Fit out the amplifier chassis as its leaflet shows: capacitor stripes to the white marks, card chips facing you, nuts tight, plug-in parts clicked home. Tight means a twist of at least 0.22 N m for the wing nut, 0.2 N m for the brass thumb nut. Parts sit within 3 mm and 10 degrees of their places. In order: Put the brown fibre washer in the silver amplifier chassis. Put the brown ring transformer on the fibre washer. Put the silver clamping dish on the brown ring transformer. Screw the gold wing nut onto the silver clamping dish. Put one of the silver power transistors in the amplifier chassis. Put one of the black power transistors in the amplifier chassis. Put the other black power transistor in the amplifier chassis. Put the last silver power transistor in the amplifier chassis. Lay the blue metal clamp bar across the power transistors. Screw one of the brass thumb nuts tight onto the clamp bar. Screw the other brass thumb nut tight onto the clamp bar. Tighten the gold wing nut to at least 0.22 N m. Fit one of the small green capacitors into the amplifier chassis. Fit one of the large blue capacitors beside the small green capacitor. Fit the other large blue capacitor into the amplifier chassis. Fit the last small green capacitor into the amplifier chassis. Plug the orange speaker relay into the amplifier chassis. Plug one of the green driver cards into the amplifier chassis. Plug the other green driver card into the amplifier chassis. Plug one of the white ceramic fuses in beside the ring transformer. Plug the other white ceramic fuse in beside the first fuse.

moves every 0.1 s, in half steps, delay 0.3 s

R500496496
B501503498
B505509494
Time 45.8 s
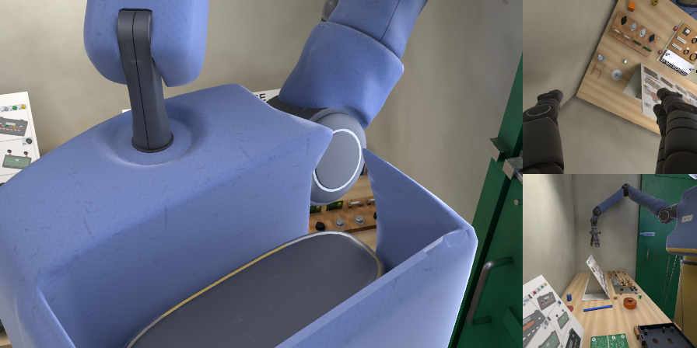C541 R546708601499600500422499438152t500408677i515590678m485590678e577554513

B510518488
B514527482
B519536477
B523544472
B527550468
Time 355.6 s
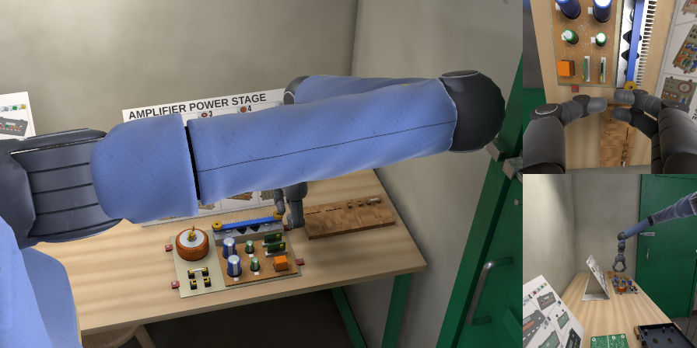C541 R519775532497600507476492597008t500484658i515515660m485515660e570637443

R612508562495500496500
R612508562495500496500
R611510560495500496500
R596510554496502497500e477534558
R582510546498502496500e476530556
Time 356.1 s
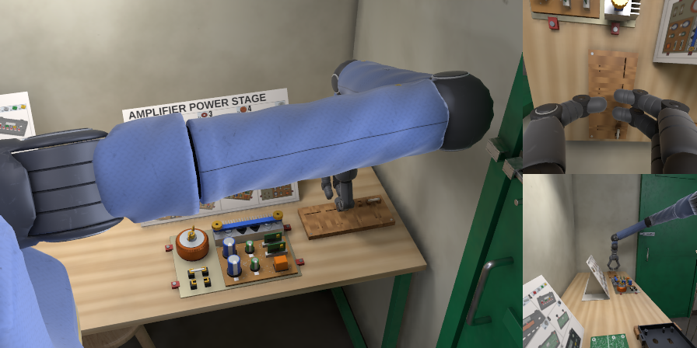C541 R553779551498600502475498597008t500484658i515515660m485515660e568642450

R560512535498500496500
R537516521
R515512506
hold
hold
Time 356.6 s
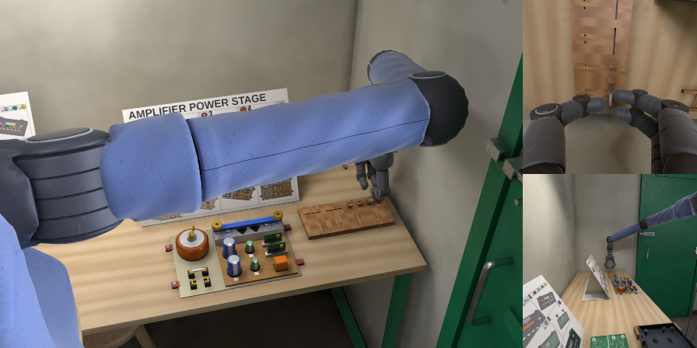C541 R569783560498600499476501597008t500484658i515515660m485515660e563648461

hold
R499508498501500497500t500502500i500498500m500498500
R500520500t500501500m500499500
R500520500t500503499i500497499m500497499
R500514500t500501500i500499500m500499500
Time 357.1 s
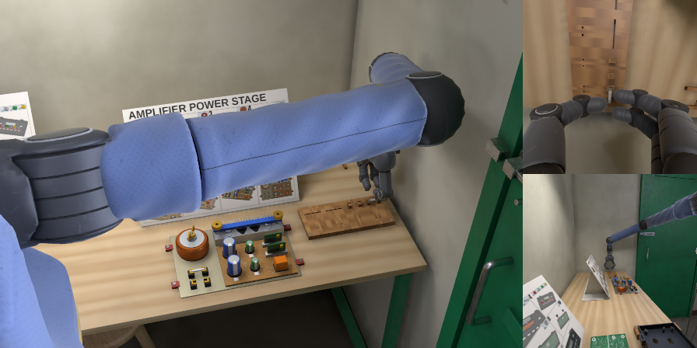C541 R570784560499600499476500597008t500484658i515515660m485514660e562649462

R499510498t500503499i500498499m500497499
R498510496t500499500i500499500m500499500
R498510496t500499501i500500501m500500501
R498508496t500499501i500501501m500501501
hold
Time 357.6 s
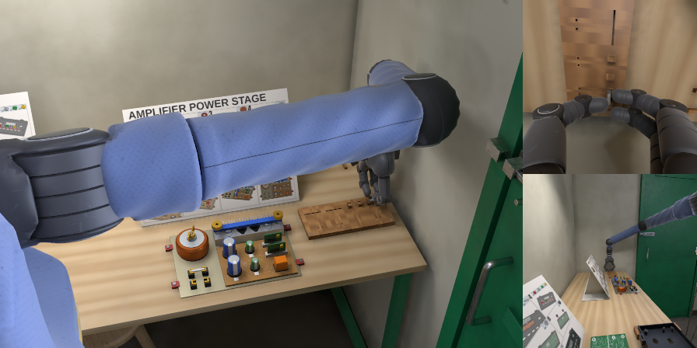C541 R570789561500600499476501597002t500487657i515512660m485512659e561651464

R498498496
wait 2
Rt500505500i500495500m500495500
R497498499500502500500
Rt500505500i500495500m500495500
Rt500501498i500500499m500500499
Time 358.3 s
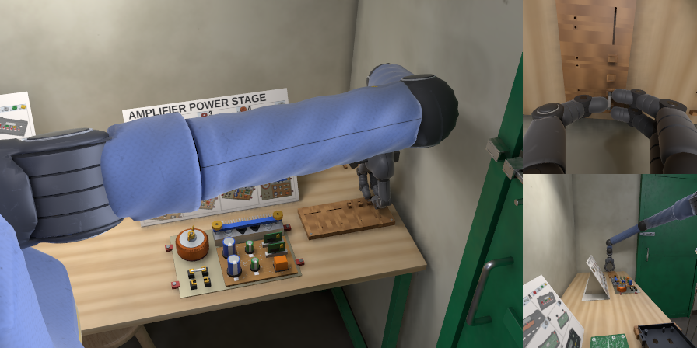C541 R570791560500600499476500597004t500486658i515512660m485512660e561651464

Rt500503496i500499498m500499498
Rt500504496i500498498m500498498
hold
R498496496
hold
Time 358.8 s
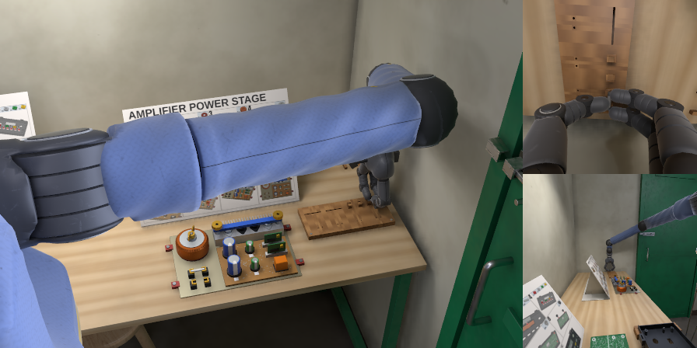C541 R570791561500600499476501597000t500488659i515510659m485510659e561652464

hold
hold
R493484495
R483472486502500499500
R460470472
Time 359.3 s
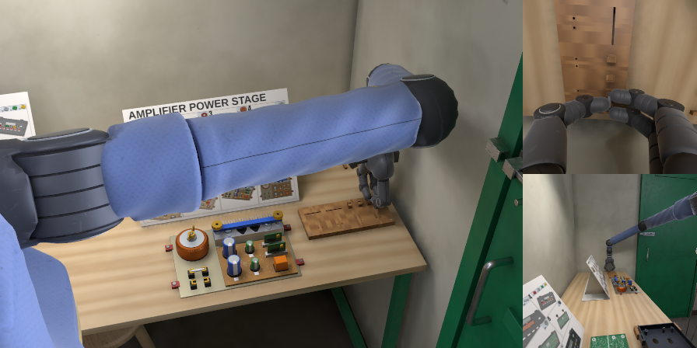C541 R570791560500600499476501597000t500488659i515510659m485510659e561651464

R437474457503500501500
R413478445505500502500
R401480436505500502500
R390482428505500502500
R387484427504500503500
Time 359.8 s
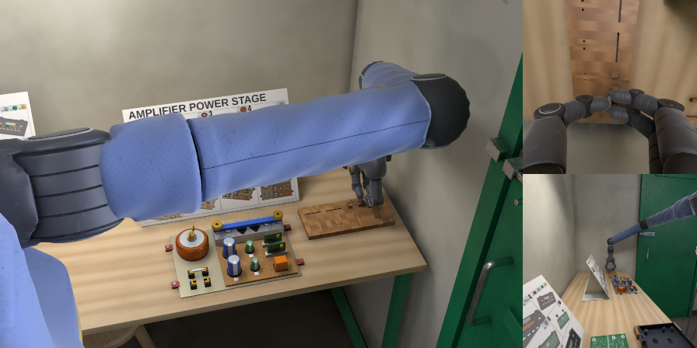C541 R560786554500600501476499597000t500488658i515510660m485510660e566645455

R387484427505500504500
R387486427505498504500
R387488427505498504500
R387488427505500504500
R387488427504500503500
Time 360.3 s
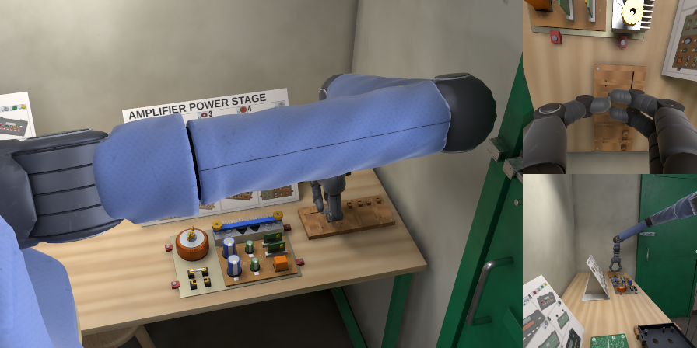C541 R532782536500600507476494597000t500488658i515510660m485510660e570638444

R387490427505500502500
R385492428506500503500
R386494426505500504500
R387494427504498503500
R387496427504498503500
